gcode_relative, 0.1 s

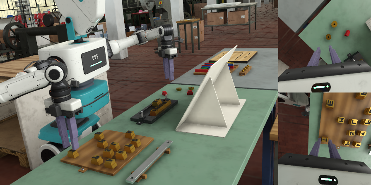R 279 -431 48, 1 0 -100, 99 -14 1, 33. L 381 354 73, 0 1 -100, 76 -66 -1, 38. Camera 908 -1158 496, -41 86 -30, 91 40 -10

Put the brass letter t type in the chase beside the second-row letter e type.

T1 G91 G1 X0.1 Y-0.5 Z-9.0 A0.0 B0.2 C0.0 S33.3
